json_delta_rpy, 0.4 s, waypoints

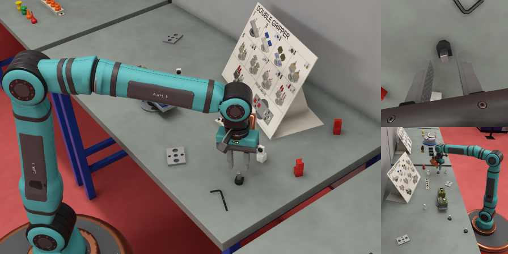R 537 -413 64, 0 0 -100, -62 79 0, 33. Base. Camera -164 -1333 1119, 41 67 -62, 82 -57 -8

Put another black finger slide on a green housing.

{"arm": {"position": {"x": 0.2, "y": 0.3, "z": -30.3}}, "base": {"forward": 0.1, "left": 0.2, "turn_left": 0.0}}
